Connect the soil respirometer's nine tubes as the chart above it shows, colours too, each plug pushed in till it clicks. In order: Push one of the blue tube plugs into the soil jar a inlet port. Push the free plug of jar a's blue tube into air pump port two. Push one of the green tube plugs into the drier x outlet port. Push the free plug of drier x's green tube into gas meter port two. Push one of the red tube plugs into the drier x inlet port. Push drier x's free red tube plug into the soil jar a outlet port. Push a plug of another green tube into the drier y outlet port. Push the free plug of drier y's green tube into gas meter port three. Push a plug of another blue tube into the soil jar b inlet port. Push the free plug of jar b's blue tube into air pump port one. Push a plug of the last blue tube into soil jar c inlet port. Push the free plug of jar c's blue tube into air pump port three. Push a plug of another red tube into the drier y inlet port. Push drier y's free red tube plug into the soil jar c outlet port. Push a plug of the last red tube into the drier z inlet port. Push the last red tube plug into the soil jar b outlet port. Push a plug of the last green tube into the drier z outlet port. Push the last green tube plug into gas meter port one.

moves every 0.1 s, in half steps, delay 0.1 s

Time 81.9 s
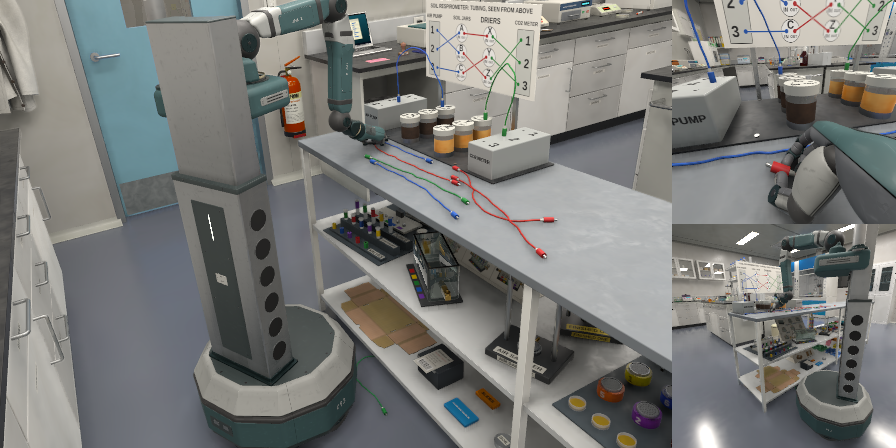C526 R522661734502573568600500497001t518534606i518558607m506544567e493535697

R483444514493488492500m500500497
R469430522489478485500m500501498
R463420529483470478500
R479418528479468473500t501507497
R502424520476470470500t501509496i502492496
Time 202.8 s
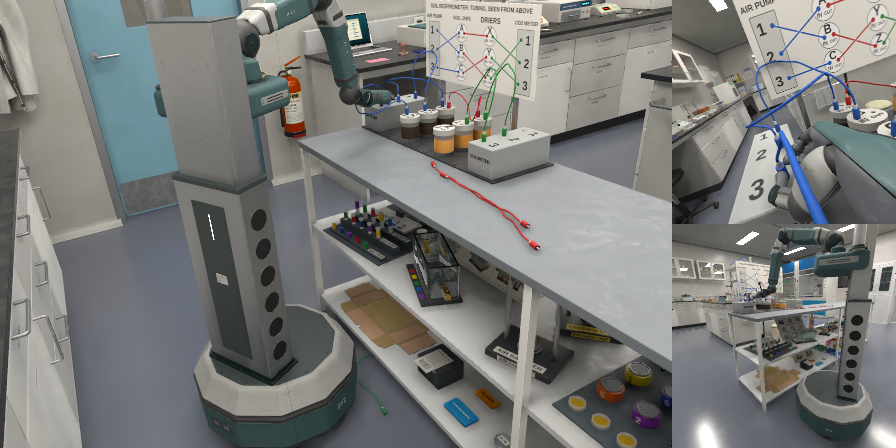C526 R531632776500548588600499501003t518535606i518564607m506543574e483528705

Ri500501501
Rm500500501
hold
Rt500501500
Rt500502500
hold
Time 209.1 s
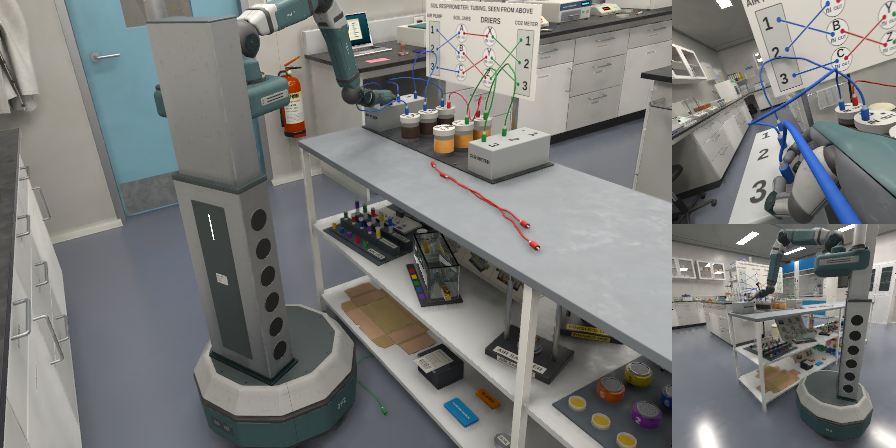C526 R533634778500550586600497502008t517530606i518563608m506544574e483529706

Rt500501500i500496500m500500501
Rm500500501
Rt500502500i500497500
Rt500503500i500498500
Rt500504500i500499500
Rt500500499i500498499m500500499
Rt501502498i501495498m500500498
Rt501505497i501493496m500500497
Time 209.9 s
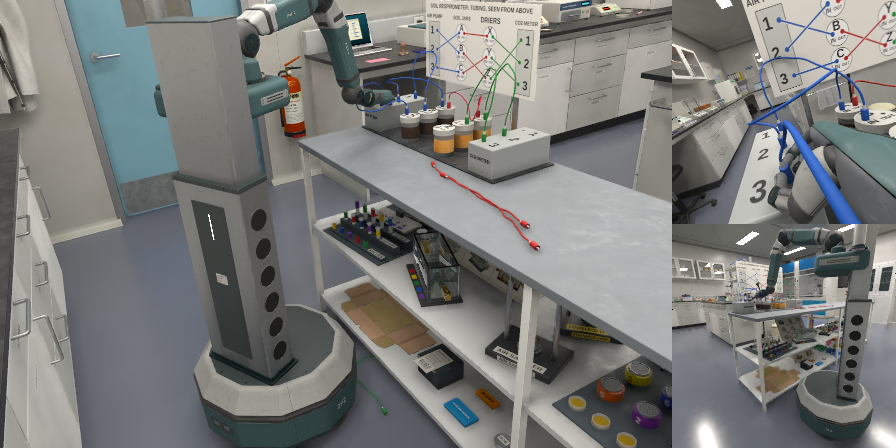C526 R533634778500550586600497502003t517533606i518559608m506543574e483529705

Rt501506497m500500497
Rt500507497i501493497m500500497
Rm500500497
Rm500500497
Rm500500497
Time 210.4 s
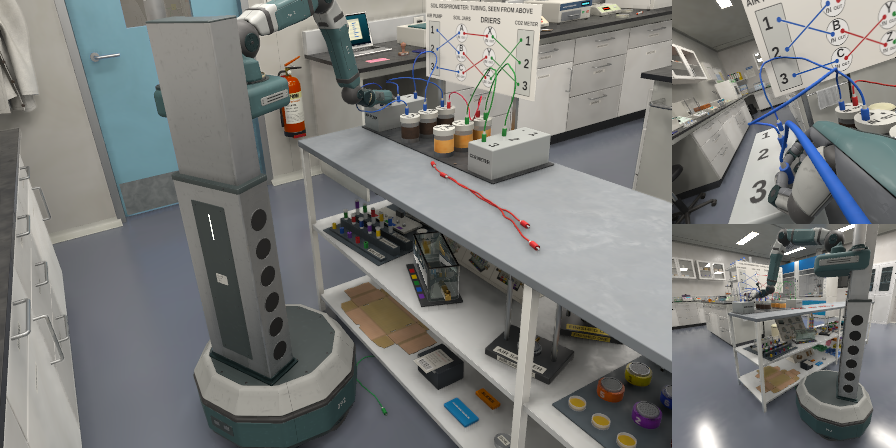C526 R533634779500550586600497502001t517534606i518557608m506544569e483529706

Rt501507497m500500497
R499502498502500499500t501511494i502489493m500500497
R499506498505500496500t502515492i503485491m500500497
R497510499505500496500m500501498
R497512499505500496500t502515492m500501498
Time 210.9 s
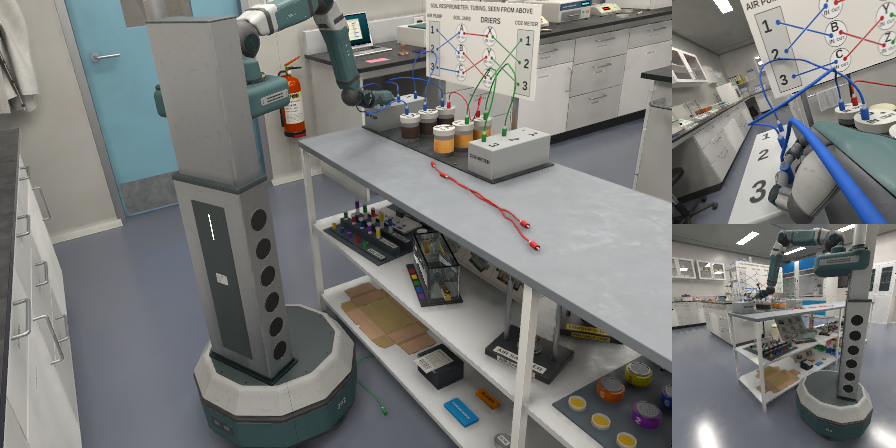C526 R533634778501548588600495502000t518535605i519556607m507544565e483531706

R497514499503498495500
R496518499499498492500t501515493
R496522499499498492500
R496524499500498494500
R495526497499498496500
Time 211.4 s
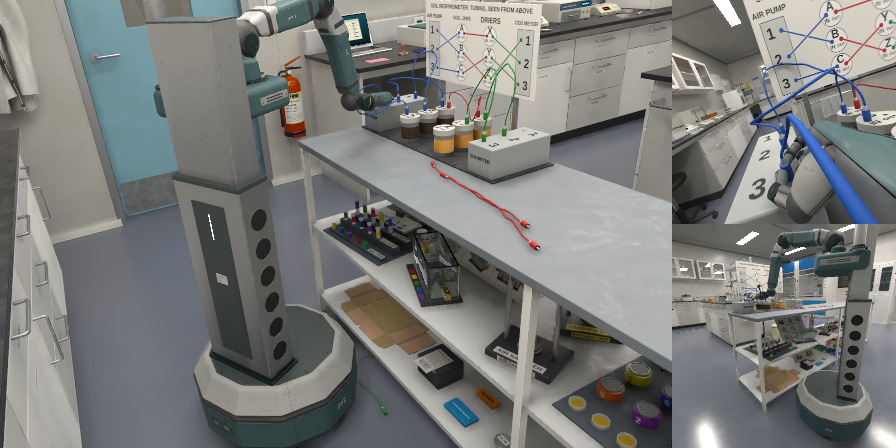C526 R532635779503546589599488503000t520536604i519557607m506545563e483534706

R493526498499498496500
R495526497
R495526497
hold
hold
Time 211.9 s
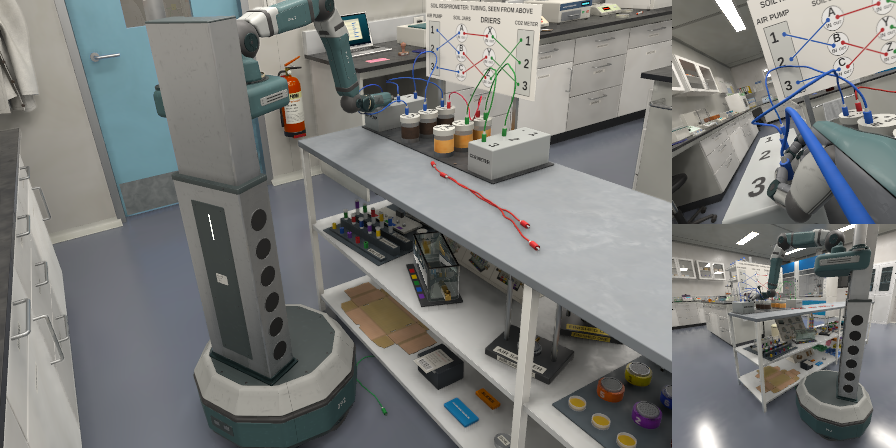C526 R532635779503546589599485504000t521538604i519558607m506545563e484536707

R497518499497502511500
R499510498498504520500
R500506500500504519500
R500504500500504515500t500510496i502487494
R500504500t500504498i500495498
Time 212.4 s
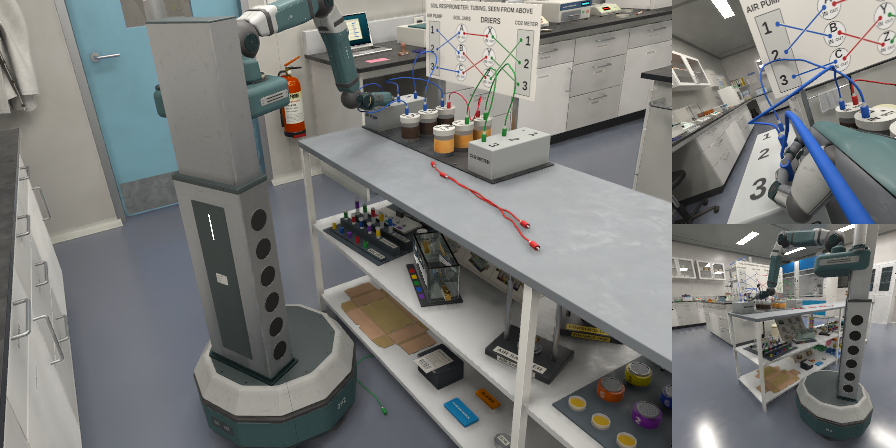C526 R532635779501547588600495502000t519537604i519558607m506545563e483533706

R500506500499502504500t501499499i500501500
Rt502498501i501503500
Rt501496501i500505500
hold
hold
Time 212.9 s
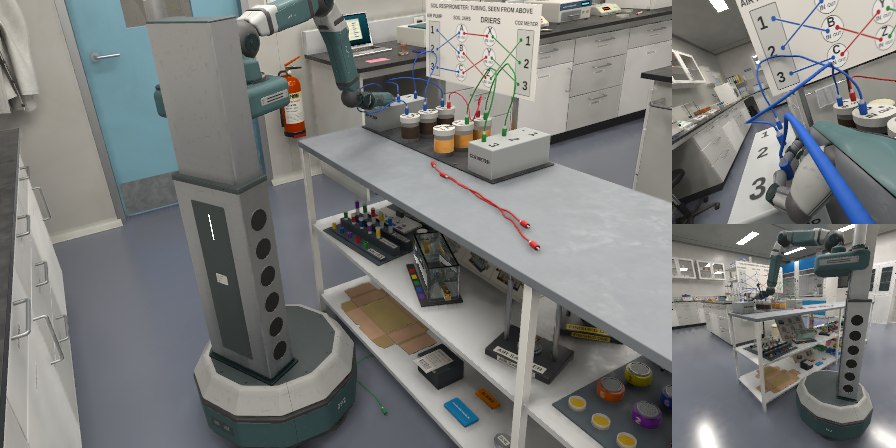C526 R532635779500547588600498501005t520533605i519562608m506545563e483532706

Rt500500499
R499500498t500499499i500502500m500500502
R500492487t498498500i499502500m500500505
R500484473500502500500t498497501m500499506
R496476455498504501500m500499509
R492464442497504499500m500500506
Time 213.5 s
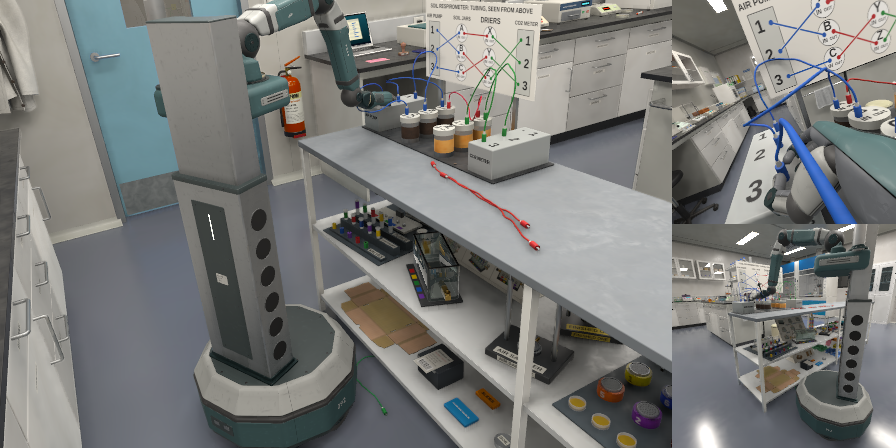C526 R532634776501547588600498500010t519530605i518565608m506544567e483529705

R495444432495506497500t499499501m500500504
R501428430496508499500
R510416432498510501500
R521414433498512501500
R533436425498514501500
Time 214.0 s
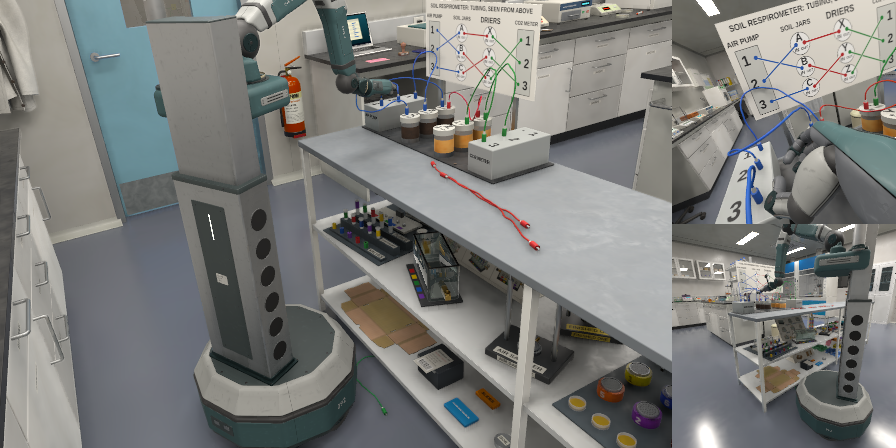C526 R533618758507550586600497493011t518528606i518565608m506543574e483510695

R541462416500516500500
R542486413500518500500
R541502416500518500500
R539516423500516500500
R535530430500516500500
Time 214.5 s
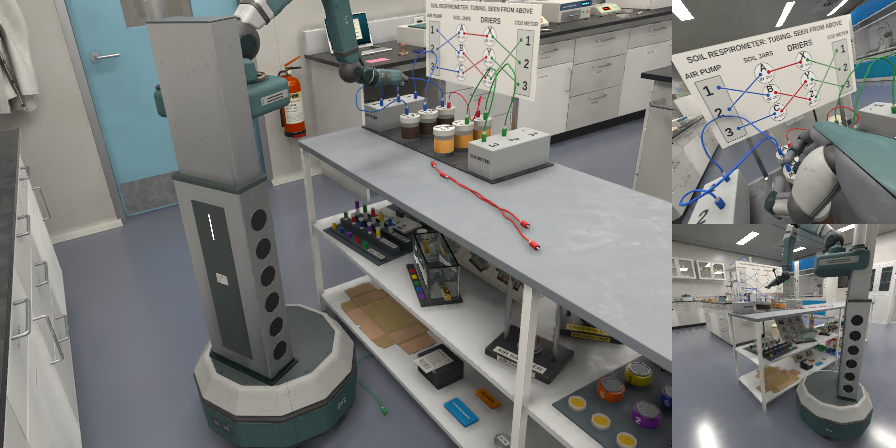C526 R543608736520551584598497478011t517528606i518565608m506543574e485500683

R527546447500512500500
R518560465500508500500
R512564486
R509560503
R509546522499498498500
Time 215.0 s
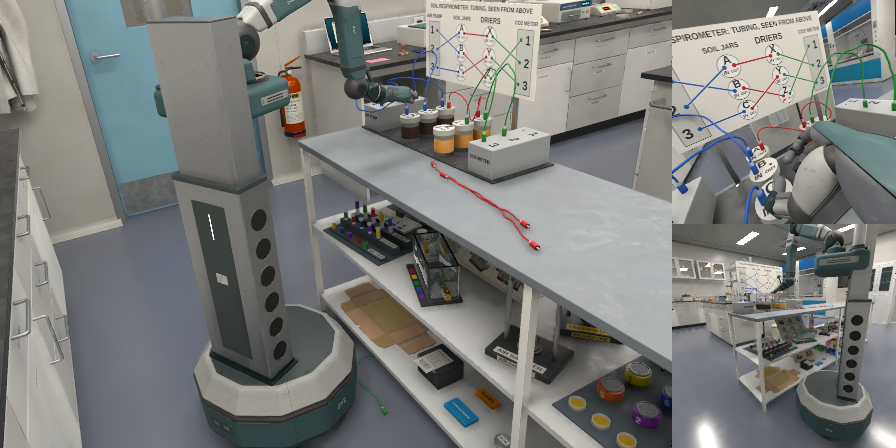C526 R549621724528550582595497469011t517528606i518565608m506543574e495511681

R509532535499494498500
R508522539500494500500
R508518537500494500500
R508514533500496500500
R507512529500496500500
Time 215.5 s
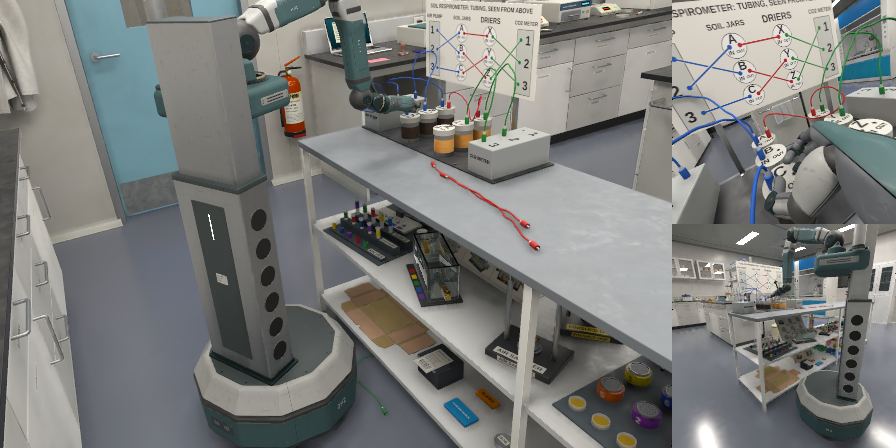C526 R552630733525550583596497473011t517528606i518565608m506543574e497521686

R505512523
R504512520500498500500
R502508514500498500500
R503506510
R502502506
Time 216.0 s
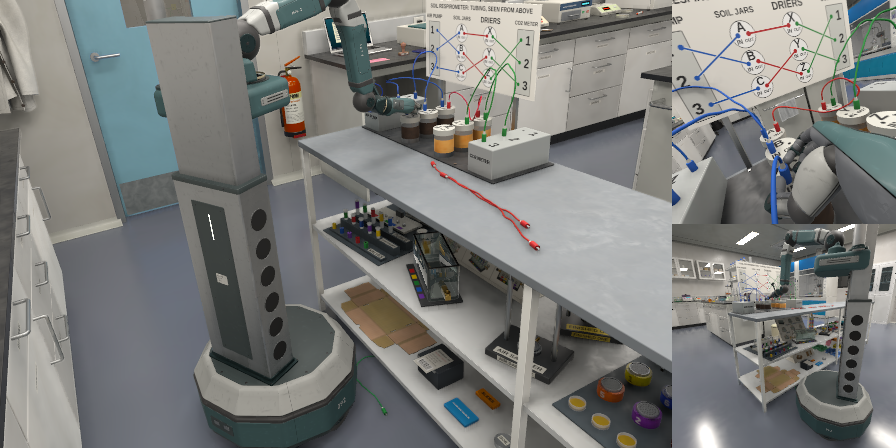C526 R553633739522550584597497476011t517528606i518565608m506543574e496525689

hold
hold
hold
R499500498t500501500i500499500
R499500496t500505500i500495500
hold
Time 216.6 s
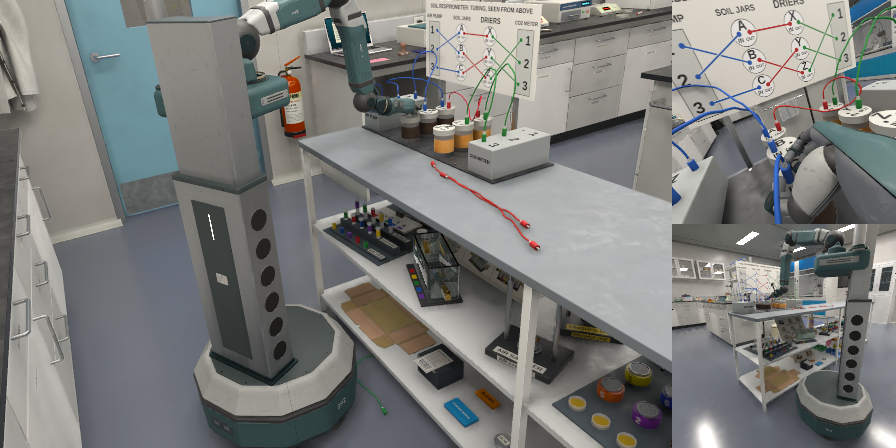C526 R553634740522550584597497476011t517528606i518565608m506543574e496525689

Ri500495500
Rt500502500i501495500
hold
Rt500499500i500499500
Rt500500498i500498498
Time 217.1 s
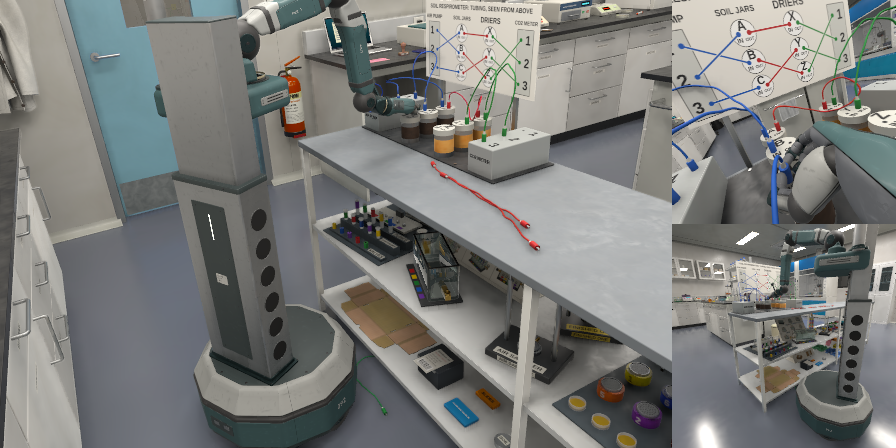C526 R553634739522550584597497476003t517533607i518559609m507543574e496525689

Rt501503497i501495497m500500497
Rt501506497i502493496
Rt501505498i501494497m500500497
Rt500506498i501493497m500500497
Rm500500497
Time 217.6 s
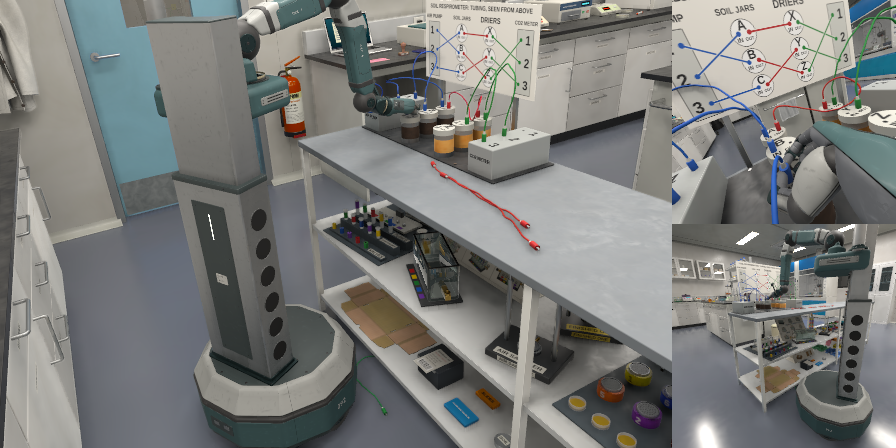C526 R553634739522550584597497476002t518534605i519557607m507543570e496525689

Rm500500497
Rt501508497i502491496m500500497
R500504500496498501500t501513493i502487492m500500497
R499508503494498500500t502515492i503485491m500500497
R499508503495498497500t501516492i501485491
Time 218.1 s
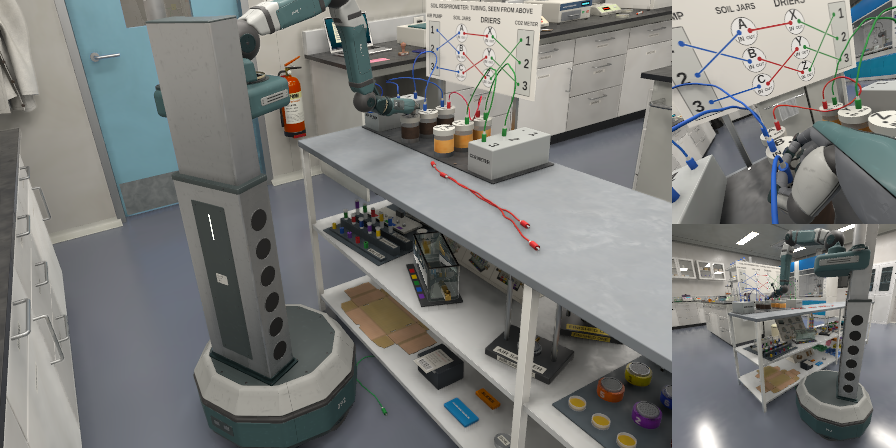C526 R553634739522552583597497477000t518535605i521556608m507544566e496525689

R499512503495498497500m500501498
R496516501496498495500
R496520501496496493500m500501499
R496522501498496492500
R494524500498498494500
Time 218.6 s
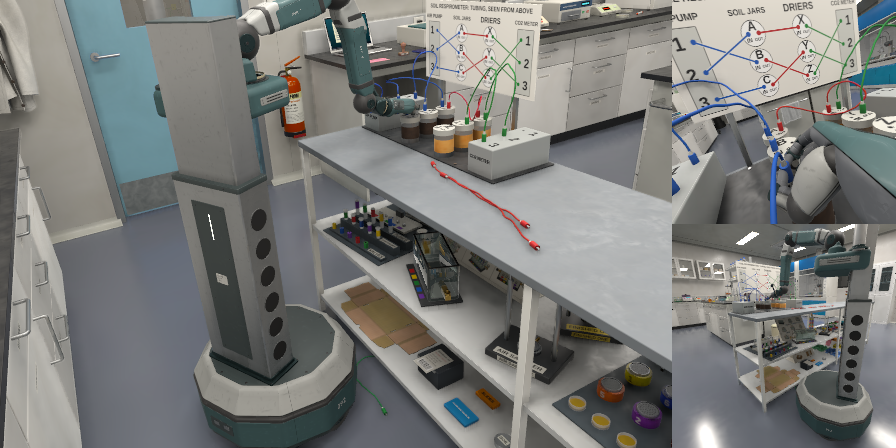C526 R553635740522553582597490480000t519536604i519557607m507545563e497527689

R494526500499498496500
R494528500497498499500
R494528500
hold
R494526500501500502500
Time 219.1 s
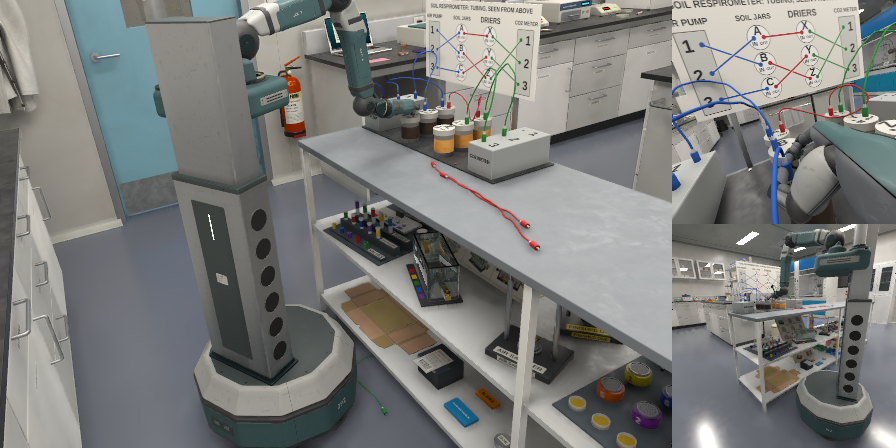C526 R553635740524553582597486481000t520538603i519558607m507545563e497529690

hold
hold
R496518499502502512500
R497510499502506520500
R500506500504506520500
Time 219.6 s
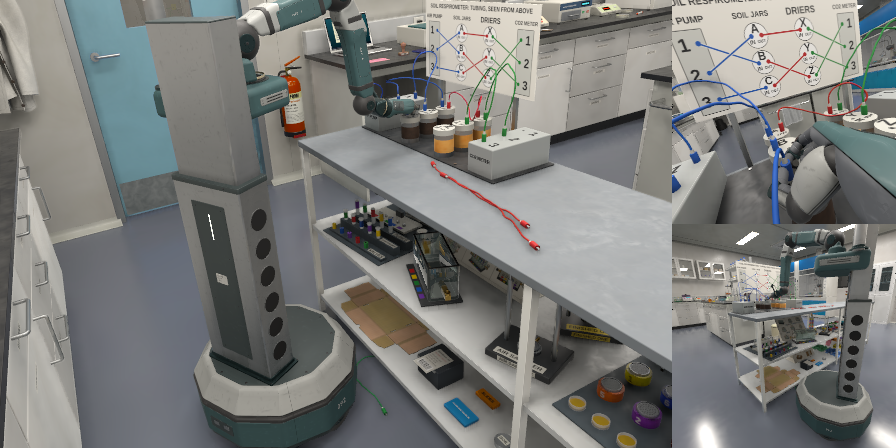C526 R553635740522553582597490480000t520538603i519558607m507545563e497528689

R500504500502504514500t500509496i502487493
R500506500502502508500t501504498i501495498
R500506500t501500499i499501500
R500504500501500502500t501498501i499503500
Rt501496501i499505500
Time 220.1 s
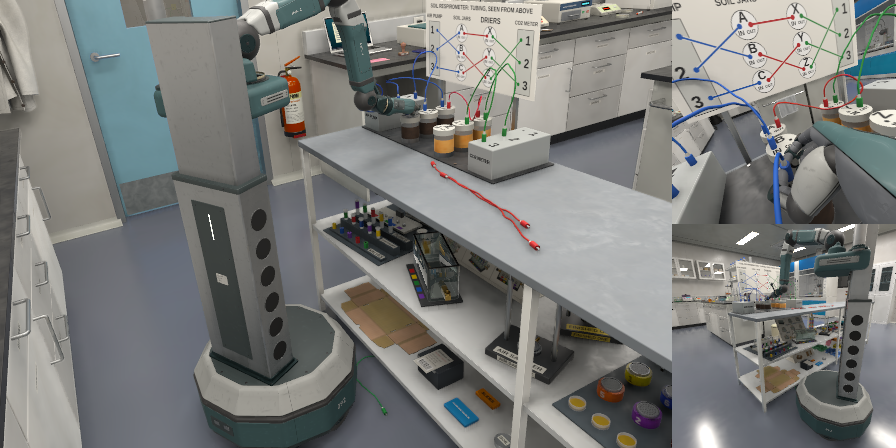C526 R553635740520553582597499477001t519536604i519559608m507545563e496525689

R501504502t500496501
hold
Rt499499500i499502500m500499504
R499498498t499499500m500500506
R496492487500502500500t499498501m500500506
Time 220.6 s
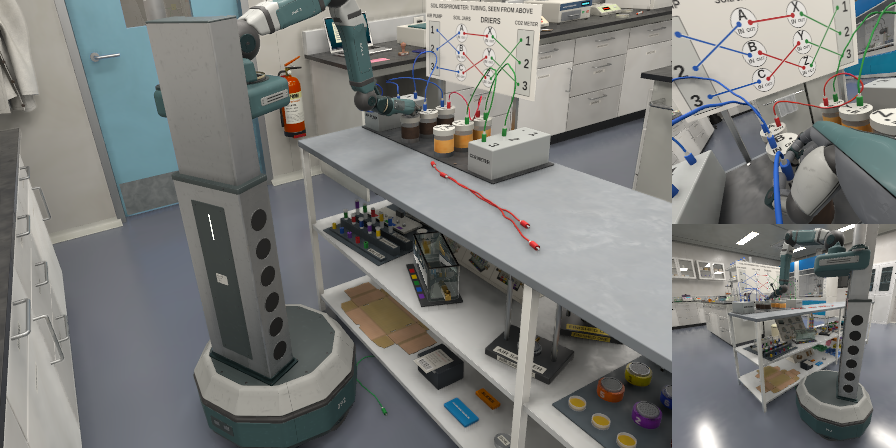C526 R553635740520554582597499477008t519531605i518564608m507544565e496525689

R492484473t499498501m500500506
R483472459500504500500m500499505
R475466447497504499500
R479462427484502495500m500500502
R486460410468498491500
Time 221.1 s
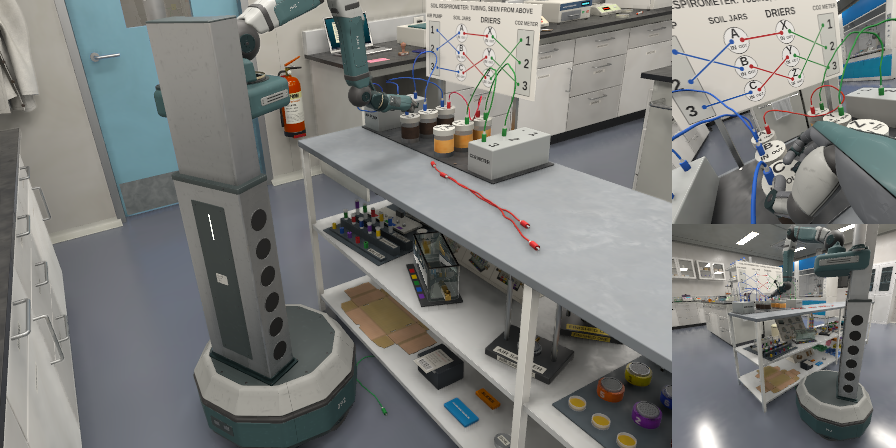C526 R549629729523556580597498474010t518529606i518565608m507543573e496518685

R496462401457496489500
R505470398450492488500
R512482400449492491500
R519494400452492494500
R523506400451490497500
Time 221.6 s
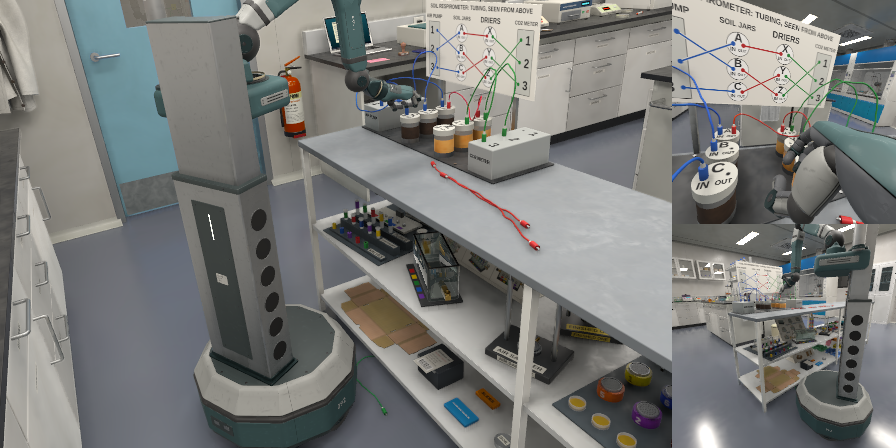C526 R550622702526581552597479485010t518529606i518565608m507544574e493501671

R528516403451488497500
R532522402451486499500
R532526402450486501500
R531530404453484504500
R530532409456482506500
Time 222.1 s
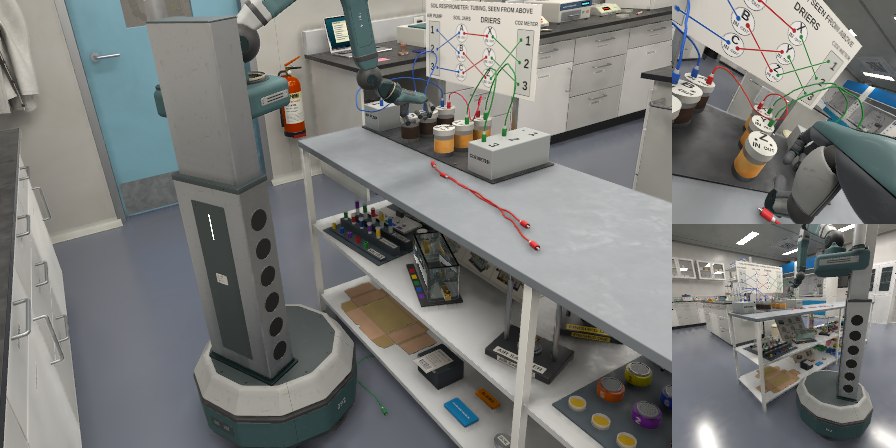C526 R557628674523596514597476508010t518529606i518565608m507544574e496499657

R530534415459482504500
R528536422462482506500
R522538430464482507500
R517540442469482508500
R513546454473482507500
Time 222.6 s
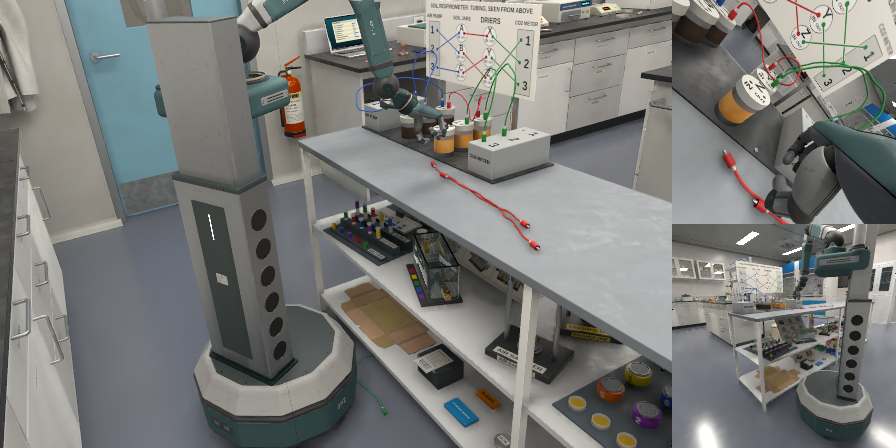C526 R564638653517597483594489531010t518529606i518565608m507544574e501505648

R509548463477484505500
R508544472483486505500
R505540482487490504500
R503536489492494502500
R503530495
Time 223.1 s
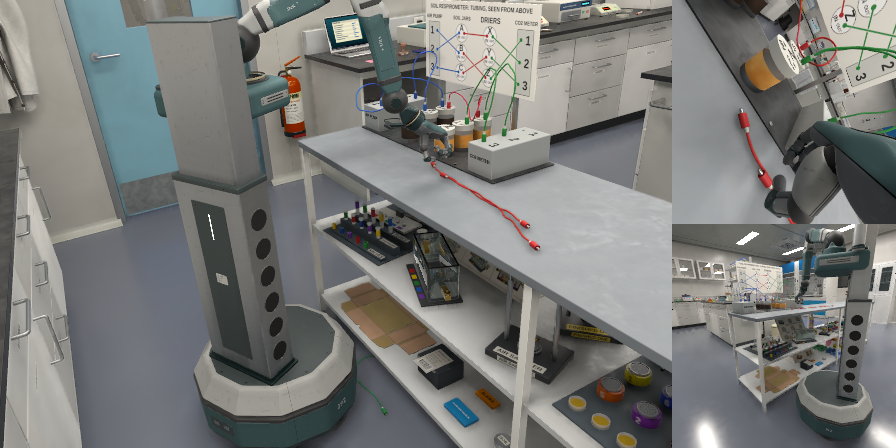C526 R566650644516594469590500544010t518529606i518565608m507544574e507515644

R499524498
R500516500499500498500
R498510501
hold
hold
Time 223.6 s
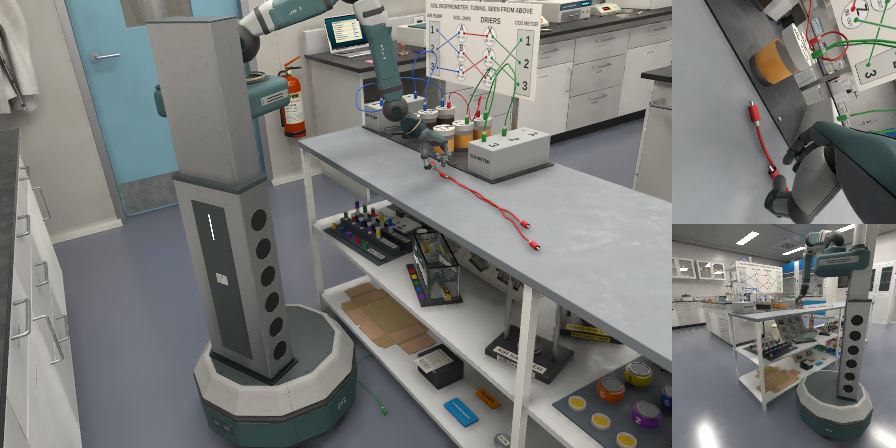C526 R567655644516593468589500545010t518529606i518565608m507544574e509520644

hold
R495504504
R489510506500498500500
R488514508
R488516508500498500500
R489518506
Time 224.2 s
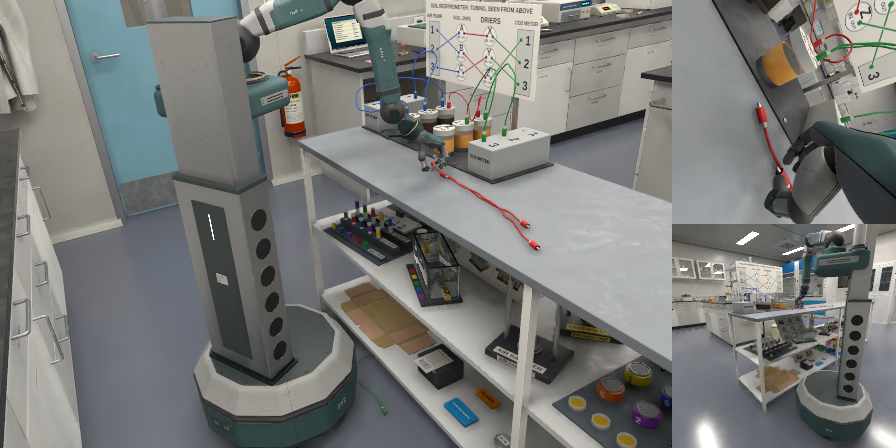C526 R565657645517593468589500546010t518529606i518565608m507544574e509521645

R495518504
R501518502
R503516501
R511510501
R517506501
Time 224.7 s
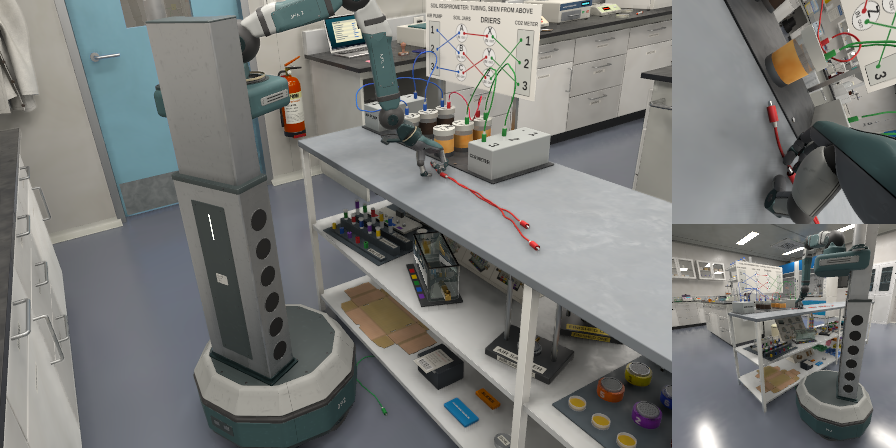C526 R564661646517593468589499546009t518529606i518564607m507544574e511525645

R520506498
R518506492i499504503
R514506485499502503500i499505504
R510506478499504503500
R509506476i499506504
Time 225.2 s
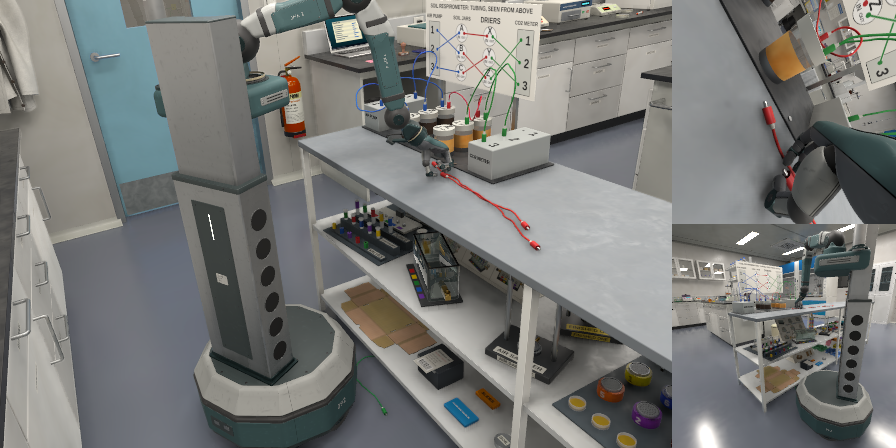C526 R568661645517593468589500546009t518529606i518562606m507544574e511526645

R509508476500504500500
R505508477501504502500i498505504
R504508480501504502500t500505500i500498503
Ri500497501
Ri501495500
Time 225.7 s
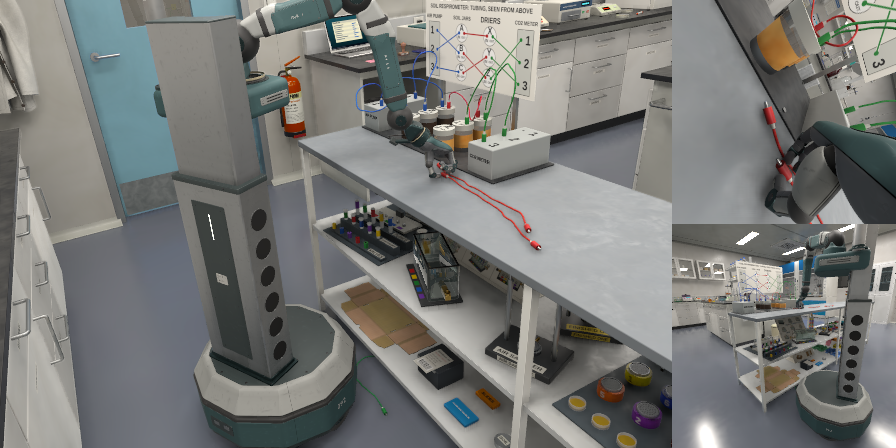C526 R570661641516593468590499543007t518532606i518563608m507544574e511526642

R498508492499500503500i500501500
R498508492
Rt500501501i500501501
Rt500498500i500499501
Rt500499499i500498500m500500498
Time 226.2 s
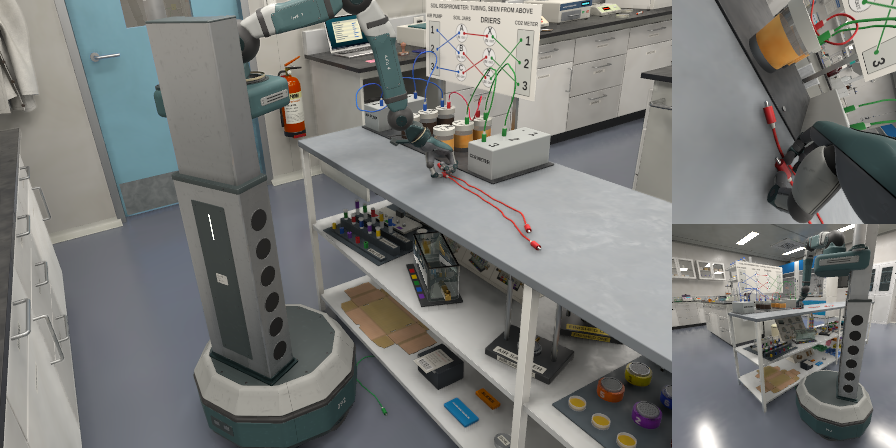C526 R570661641516593468590499543004t518535607i518563606m507544574e511527642

Rt500502500i500497502m499500500
Rt500501500i500500501
Rt500501500i500500501m500500498
Rt500499500m500500501
Rt500500499i500498500m500500499
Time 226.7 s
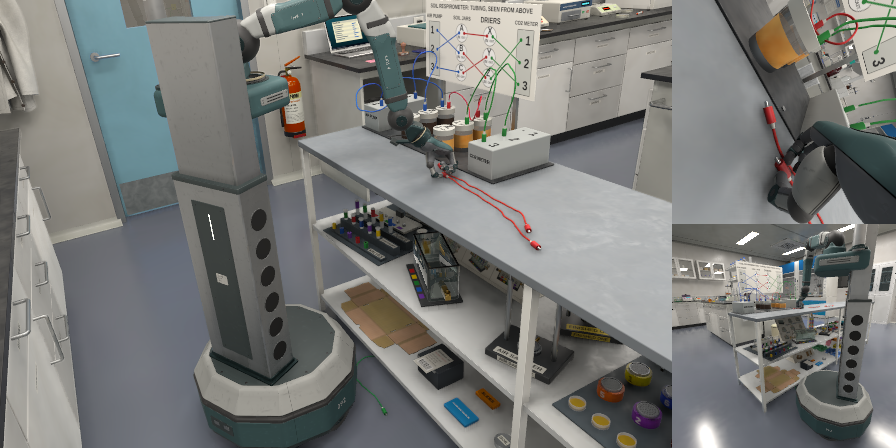C526 R570661641516593468590499543003t518535606i518562606m506544572e511527642

Rm500500498
R496506495m500500497
R496496495503504503500m500500497
R492486496508512506500m500500497
R484484503517520507500t500501500
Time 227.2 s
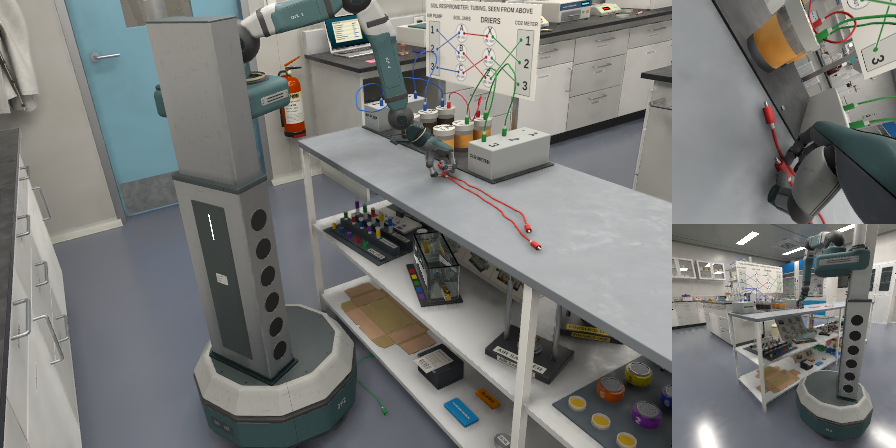C526 R570661640515594468591500541003t518535605i518561606m506544570e511526642

R476488510524528509500
R473492513528534508500m500500499
R472496511529536506500
R476498510529536506500
R478500509528538504500i500499500
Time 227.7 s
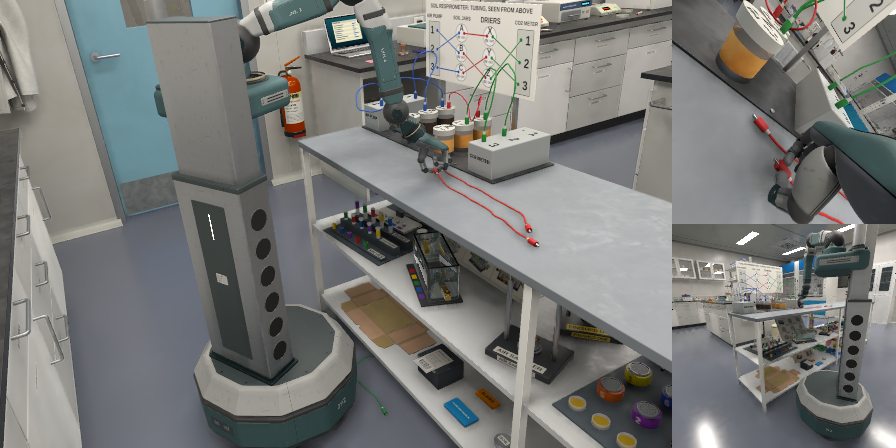C526 R563658644502599490599499512002t518535606i518561607m506544567e509521642

R478502509530538501500
R480502510529538497500
R480502510528536495500
R482506508527536493500
R485514505529536491500
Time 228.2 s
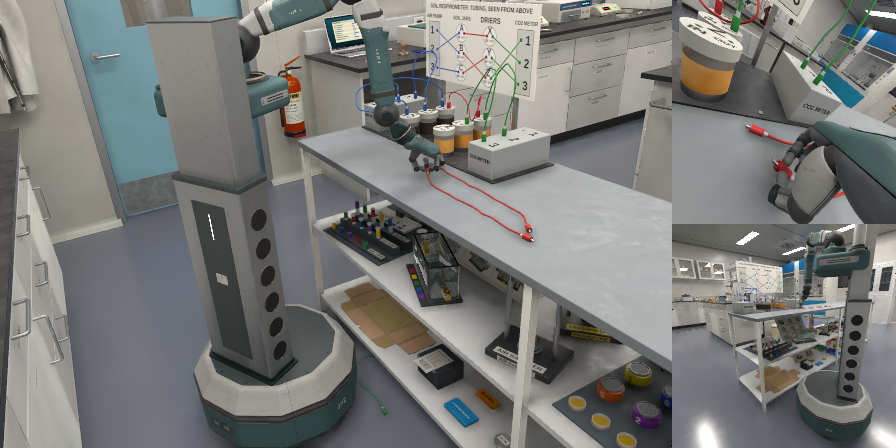C526 R557658647504599517597500477002t518535606i518561607m506544567e509520642

R492518502530536488500
R496518501530534488500t500501500
R498514501529532487500
R497510499530532482500
R497506499529530478500
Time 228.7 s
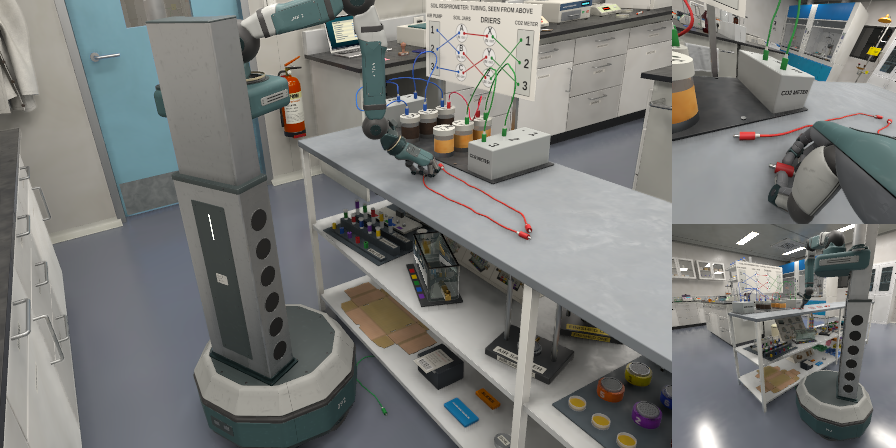C526 R556662649524589539585500447002t518535606i518561607m506544567e511528641

R498506501529526478500
R498506501526522477500
R498504501523518480500
R500506500516512484500
R501506502510506491500
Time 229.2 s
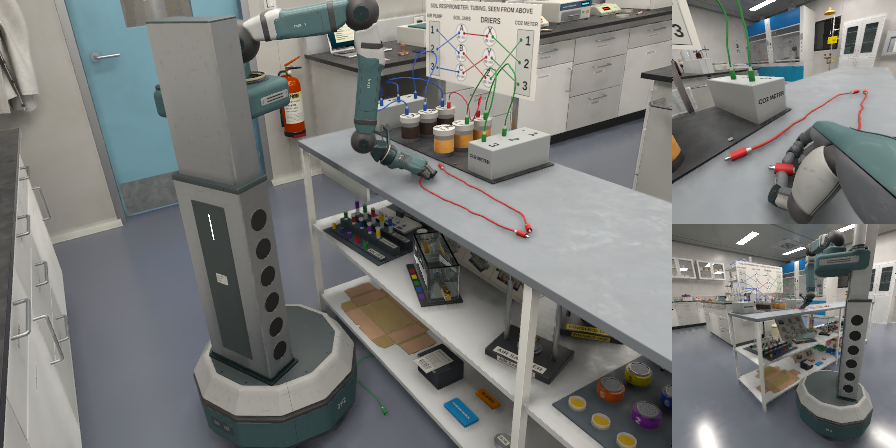C526 R557661649549571551572500430002t518535606i518561607m506544567e513537641

hold
hold
hold
R501502502t500503499i500497500
R501498502t500508496i501493497
